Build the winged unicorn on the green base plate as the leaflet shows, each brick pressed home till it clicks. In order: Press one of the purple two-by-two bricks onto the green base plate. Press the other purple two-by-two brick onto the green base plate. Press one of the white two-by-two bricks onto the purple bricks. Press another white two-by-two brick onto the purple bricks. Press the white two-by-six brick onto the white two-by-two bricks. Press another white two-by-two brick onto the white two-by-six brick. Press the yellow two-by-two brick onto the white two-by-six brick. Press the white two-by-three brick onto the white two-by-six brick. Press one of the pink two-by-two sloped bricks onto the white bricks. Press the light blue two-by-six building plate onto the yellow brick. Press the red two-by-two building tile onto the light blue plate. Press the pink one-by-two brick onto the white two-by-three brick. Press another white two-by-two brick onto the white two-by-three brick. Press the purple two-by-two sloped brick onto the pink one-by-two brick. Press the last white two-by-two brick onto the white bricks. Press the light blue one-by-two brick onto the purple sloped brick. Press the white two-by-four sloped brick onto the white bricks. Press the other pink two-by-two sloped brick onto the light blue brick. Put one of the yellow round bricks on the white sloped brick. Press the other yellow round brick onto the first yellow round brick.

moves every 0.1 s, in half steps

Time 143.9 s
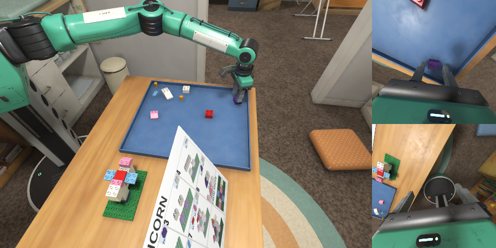C550 R376576288499600500413499451110e291533263 L556645411500600500482500598046e473571443

L504548498
L504530498
L506512500
hold
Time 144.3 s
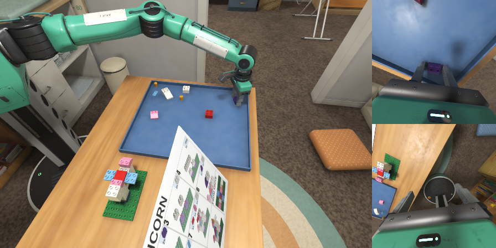C550 R376576288499600500413499451110e291533263 L556650411500600500482500598046e473573441

L504504501500500500460
L506506500500500500460
L504506498500500500464
L504506498
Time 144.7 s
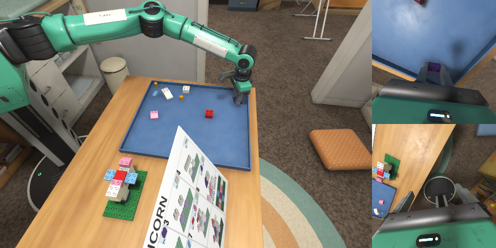C550 R376576288499600500413499451110e291533263 L556650411500600500482500598031e473573442

hold
hold
L504490498
L504474498
L501466499
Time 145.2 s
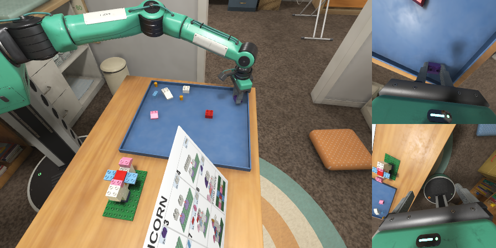C550 R376576288499600500413499451110e291533263 L556646411500600500482500598031e473572443

L496462493499498501500
L481466479499492501500
L460472463501486501500
L436476446501480501500
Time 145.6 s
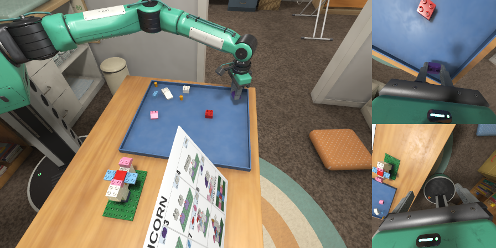C550 R376576288499600500413499451110e291533263 L550638407500600500476500597031e471571449

L418478429500474500500
L408480423499470501500
L404480419499470501500
L404484416499470501500
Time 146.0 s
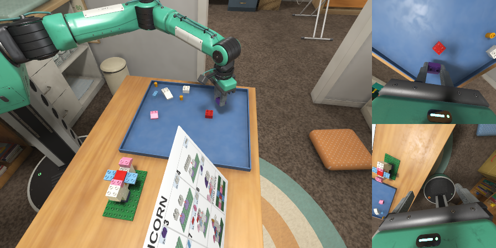C550 R376576288499600500413499451110e291533263 L530631391501600500456500590031e467573457

L404486416499468501500
L404486416500468503500
L404484416500470503500
L405486414500470503500
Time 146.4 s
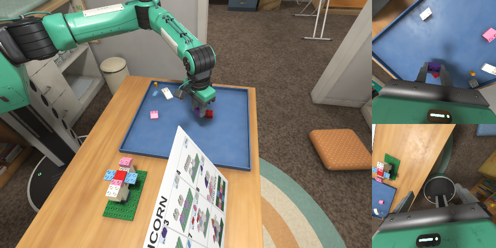C550 R376576288499600500413499451110e291533263 L508627373501600500436501577031e468572455

L405488414500468503500
Re486496498 L406488413499468501500e517478458
L408488411499470501500e519470447
L409486410499470501500e520470437
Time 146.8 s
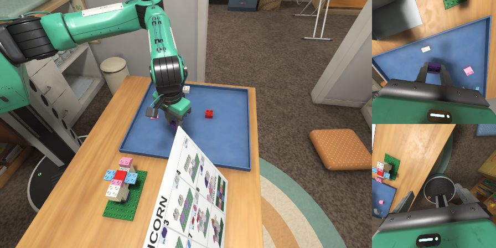C550 R376576288499600500413499451110e291532263 L487623354501600500420501560031e472568445

L409492410500470503500e520472429
L412492410499468501500e518470416
L415492407499468501500e515468407
L417496404499470501500e510468398
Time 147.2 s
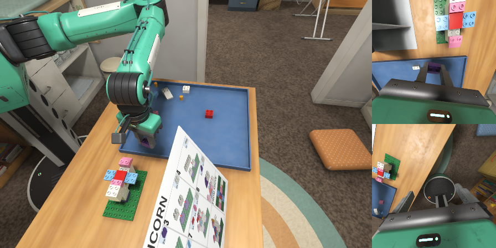C550 R376575288499600500413499451110e291532263 L466620335500600500408500539031e476561426

L421498402500470500500e505468392
L434502409500472500500e498470394
L449508420499476501500e492476405
L468516440499484501500e493492431
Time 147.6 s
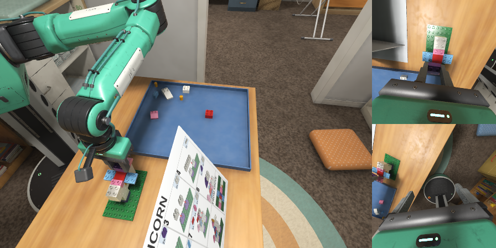C550 R376576288499600500413499451110e291532263 L451620315500600501402500519031e476556404

L486522462499490501500e494498454
L498516482
hold
hold
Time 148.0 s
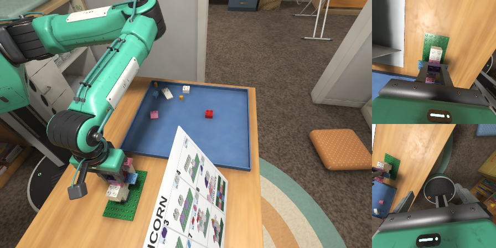C550 R376576288499600500413499451110e291532263 L449622310500600500401500515031e475556398

L503504500
hold
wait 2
L503502500
hold
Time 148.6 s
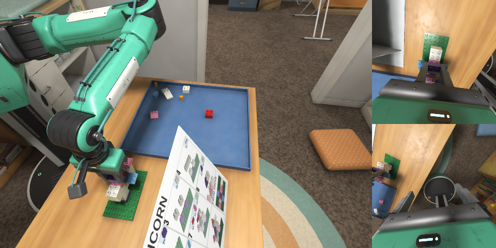C550 R376576288499600500413499451110e291532263 L448622310500600500401500515031e476556398

hold
L501504499
hold
L501506499
L504512498503500500500
L504516496
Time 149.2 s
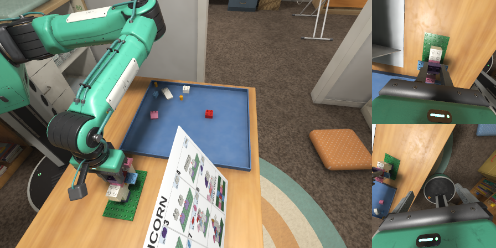C550 R376576288499600500413499451110e291532263 L448623310500600501401500515031e475556398

L504516493
L503512494
hold
hold
L503512500
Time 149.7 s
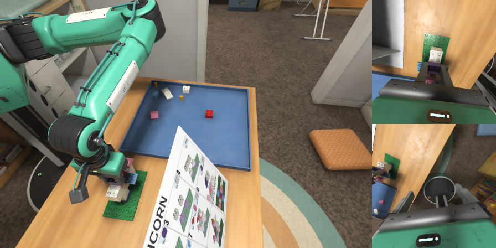C550 R376576288499600500413499451110e291532263 L449624309500600501401500515031e475557397

L503516500
L504518501
L504520501
hold
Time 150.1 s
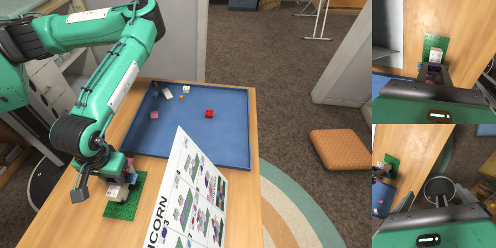C550 R376575288499600500413500451110e291532263 L449625309500600500401500515031e476557397

hold
L504524501
L504526501
hold
